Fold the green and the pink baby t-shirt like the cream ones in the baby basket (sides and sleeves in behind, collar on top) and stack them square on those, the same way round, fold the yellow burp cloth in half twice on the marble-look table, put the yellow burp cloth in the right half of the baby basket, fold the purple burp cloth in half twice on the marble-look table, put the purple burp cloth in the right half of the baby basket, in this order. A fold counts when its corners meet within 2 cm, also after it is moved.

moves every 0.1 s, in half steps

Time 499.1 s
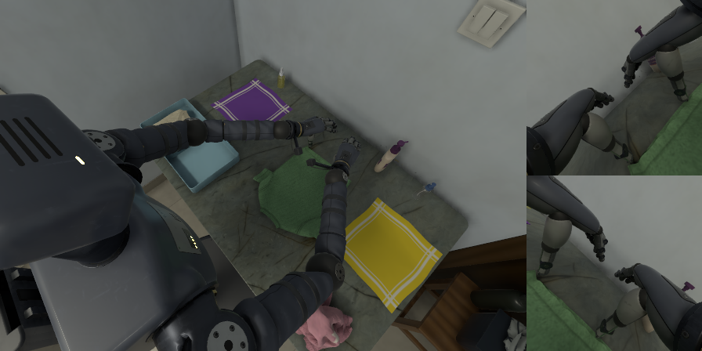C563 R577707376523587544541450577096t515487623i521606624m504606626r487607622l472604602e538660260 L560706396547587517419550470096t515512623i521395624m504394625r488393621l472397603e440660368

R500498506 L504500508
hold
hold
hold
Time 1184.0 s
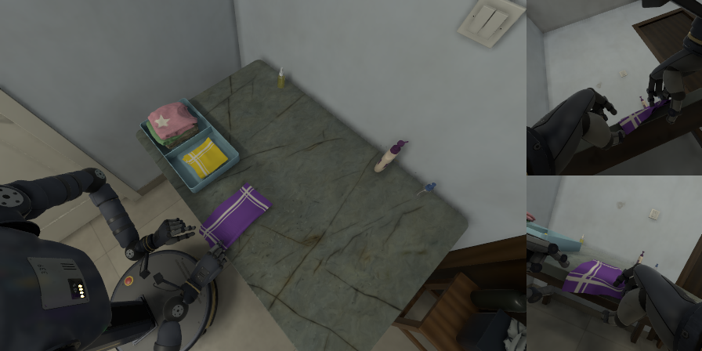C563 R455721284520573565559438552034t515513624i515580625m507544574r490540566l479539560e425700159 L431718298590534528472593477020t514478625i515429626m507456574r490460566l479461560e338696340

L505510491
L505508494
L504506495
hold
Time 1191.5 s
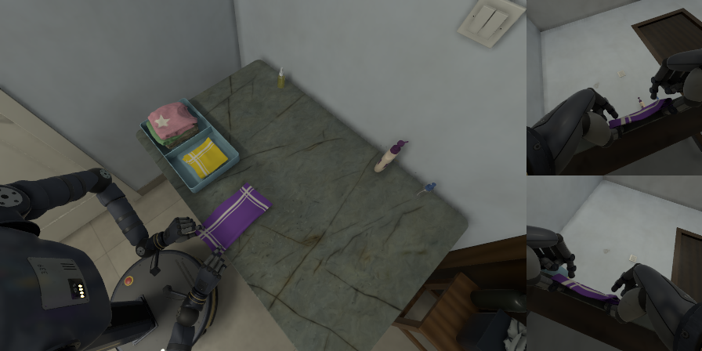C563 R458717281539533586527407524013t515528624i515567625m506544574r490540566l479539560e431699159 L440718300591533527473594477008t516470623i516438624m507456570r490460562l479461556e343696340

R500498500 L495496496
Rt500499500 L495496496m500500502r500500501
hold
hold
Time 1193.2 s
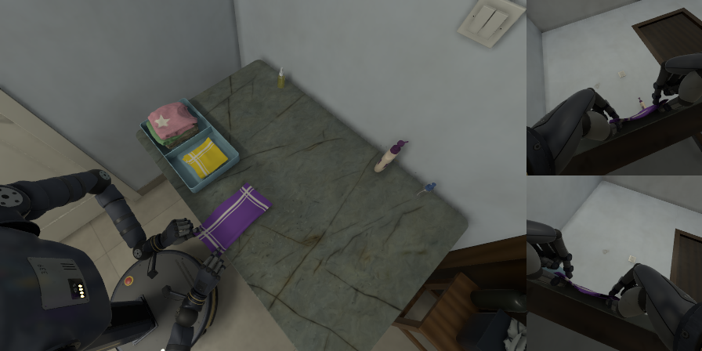C563 R458717280540532586527406523000t515537624i516554626m506544574r490540566l479539560e430698158 L438717298590533527473594477000t515461624i516444625m506457574r490460566l479461559e342696339

Rt500504500i501495499 Lt500496500i501505500
Rt500505500i501494499 Lt500495500i501505500
Rt500506500 Lt500493500i501507499
Rt500507499 Li501508498
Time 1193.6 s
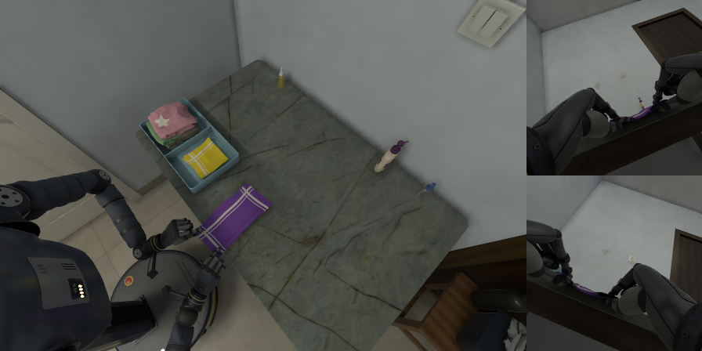C563 R458717280540532586527406523000t515537626i517553626m506544574r490540566l479539560e430698158 L438717298590533527473594477000t515460626i516445627m506457574r490460566l479461559e342696339

Rt500507498i500494498r500500499 Lt500493498
Rt501514495i501488496m500500498r500500498l500501498 Lt502485495i503517494m500500498r500500498l500500498
R500500500497500500500t502520492i503481492m500500497r500500497l501500497 L500498500497500500500t502478492i504523491m500500497r500500497
R500494500496500502500t503522492i504480492m500500497r500500497l501501497 L500494500496500502500t502476491i504524490m500500497r500500497l501500497
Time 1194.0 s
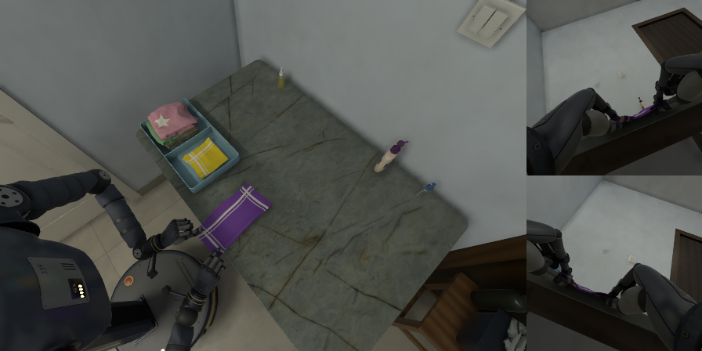C563 R458717280540533586527407523000t515538625i517552626m506544573r490540565l479539558e430698158 L438717298590533527473593476000t515460626i517446626m506456573r490460564l479461558e342696339

R500488500496500505500t502522492m500500497r500500497l501501497 L502488501496500505500m500500497r500500497
R500482500494500508500t502521492m500500497r500500497 L502482501495500506500m500500497r500500497l501499497
R502478501491500508500m500500497r500500497l500500498 L502476504491500508500m500500497r500500497
R503472505489500509500m500500497r500500497l500500498 L503472505488500511500m500500497r500500497l500500498e499488517
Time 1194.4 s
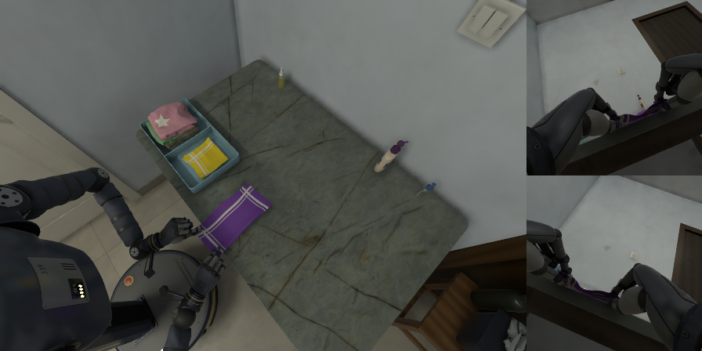C563 R458713280538539584531409528000t515538625i517551626m506544569r490540561l479540555e428697156 L439714299589538526469591471000t515459626i517446626m506456569r490460560l479460555e341695341

R506470508487500512500m500500497l500500498 L508470506487500512500m500500497r500499497l500500498e501486517
R509470511486500514500m500500497r500501497l500501498 L508470509487500512500m500500497l500500498e500486516
R509470511487500512500m500500497l500501498 L509470511487500512500m500500497l500499498
R509474508489500509500m500500497e448516519 L508476509488500511500m500500497r499499498
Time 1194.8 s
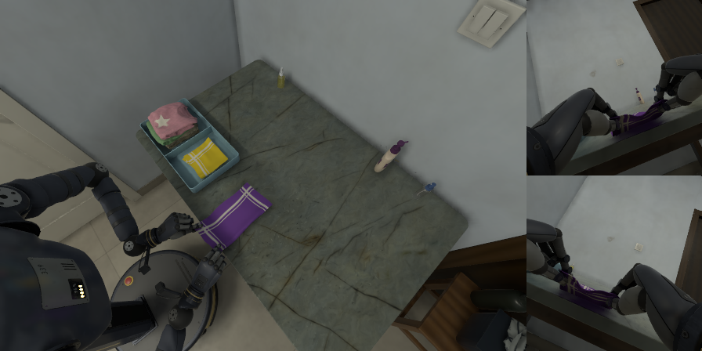C563 R460707282533551579540416537000t515538625i517551626m506544565r490541558l479541552e415700158 L441707300584549521460584463000t515459626i517446626m506456565r490459558l479460552e341692344

R508474506494500508500m500501498r499501499l500501499 L506480508491500508500m500499498l500499499
R508478509494500508500m500501498l500501499 L509480508491500508500r499499499l500499499
R509480511489500509500e590486495 L511478509489500509500m500499499r500498499
R511478512485500511500r500501499e600482503 L511476512488500511500
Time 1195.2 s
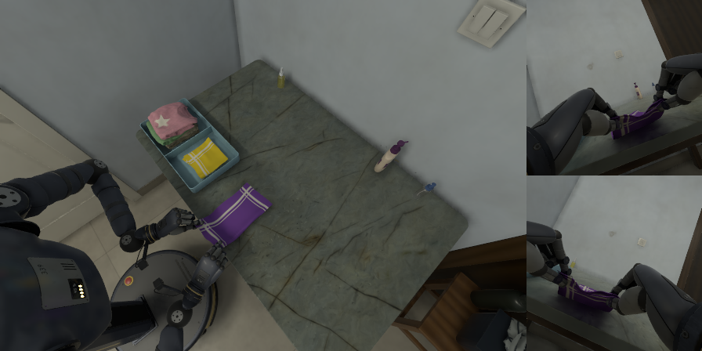C563 R462702284530558576545421542000t515538625i517551626m506545563r490542557l478542551e425699158 L442703302581556517455578456000t515459626i517446626m506455563r490458556l478459551e342690347

R511478512484500513500 L512476513487500512500
R512480513486500514500r500501499 L512476513487500512500
R514480514486500514500 L512478513487500512500
R514480514486500514500 L513480516487500512500
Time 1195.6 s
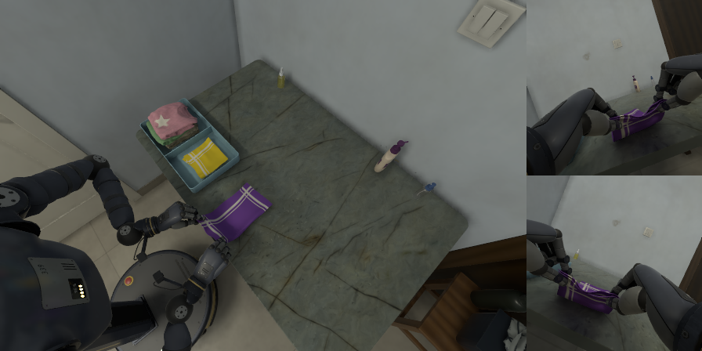C563 R464698287524569569552431550000t515538625i517551626m506545562r490543556l478542551e444695161 L445698305575565510448568449000t515459626i517446626m506455563r490457556l478459551e344687350

R512482513487500512500 L513482516487500512500
R511482515487500512500 L514482514487500512500
R516484516486500514500 L514484514487500512500e520478517
R516486516486500514500 L514484514487500512500
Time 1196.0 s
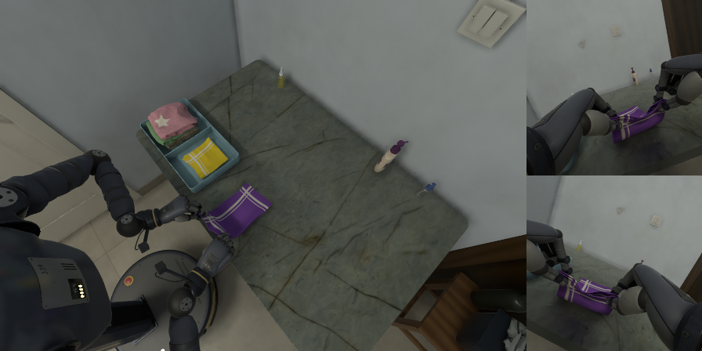C563 R467695290516578561559443557000t515538625i517552626m506545562r490543556l478542551e456692168 L448695308568573503442557442000t515459626i517446626m506455563r490457556l478459551e347683353

R516486516487500512500 L514486517487500512500
R516486516487500512500 L514488517487500512500
R517488517487500512500 L516488516486500514500
R516490519487500512500 L517490517486500514500
